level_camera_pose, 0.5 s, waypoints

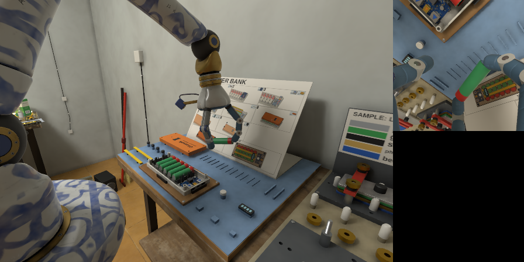R 60 201 494, 15 98 -15, 53 5 84, 71, tips 0 -43 145, 38 21 145, -38 21 145. Base. Camera 1184, 0 33 94, 100 1 0
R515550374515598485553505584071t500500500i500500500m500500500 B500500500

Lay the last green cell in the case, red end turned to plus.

R492550379520595477485527595057t500500499i489498498m510499499
